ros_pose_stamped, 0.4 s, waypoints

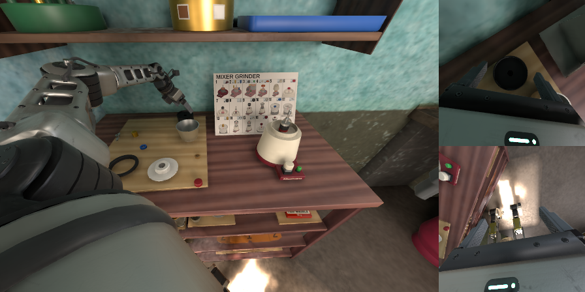R 377 -145 257, 0 0 -100, 0 -100 0, 110. L 494 643 94, 50 0 -86, -1 -100 0, 100. Head 42 42. Camera 103 56 435, 56 50 -66, 66 -75 0
right_pose: {position: {x: 0.3767, y: -0.1452, z: 0.2569}, orientation: {x: -1.000, y: 0.001, z: 0.000, w: 0.001}}
right_gripper: {position: 0.1100}
left_pose: {position: {x: 0.4935, y: 0.6426, z: 0.0943}, orientation: {x: -0.966, y: 0.004, z: -0.260, w: 0.001}}
left_gripper: {position: 0.0997}
head: {pan: 0.725, tilt: 0.725}

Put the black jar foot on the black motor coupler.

right_pose: {position: {x: 0.3767, y: -0.1453, z: 0.2569}, orientation: {x: -1.000, y: 0.002, z: 0.000, w: 0.001}}
left_pose: {position: {x: 0.4934, y: 0.6413, z: 0.0480}, orientation: {x: -0.966, y: -0.002, z: -0.257, w: 0.000}}
head: {pan: 0.722, tilt: 0.725}
